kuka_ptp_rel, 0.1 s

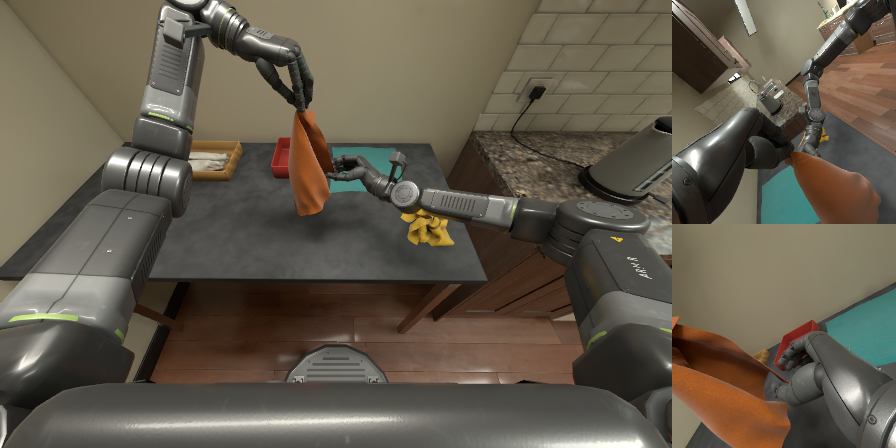R joints 71 37 -96 91 128 14 32, 566 11 185, 11 98 -18, 99 -11 0, 27, tips 15 26 124, 21 68 125, 4 68 125, -13 68 121, -28 71 109. L joints 80 13 -24 54 96 -105 -55, 533 73 378, -7 -37 -93, 16 91 -37, 0, tips 12 -45 124, 22 -49 125, 2 -52 126, -13 -47 121, -28 -48 109. Torso joints 369. Base. Head 0 53. Camera 70 0 593, 60 0 -80, 0 -100 0

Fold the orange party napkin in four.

R: GRIP(19.9)
R: SET_thumb({thumb_x 0.1, thumb_y 2.3, thumb_z 0.0})
R: SET_index({index_x 0.0, index_y -1.7, index_z 0.0})
R: SET_middle({middle_x 0.0, middle_y -1.5, middle_z 0.0})
R: SET_ring({ring_x 0.0, ring_y -2.1, ring_z 0.0})
R: SET_little({little_x 0.0, little_y -2.0, little_z 0.0})
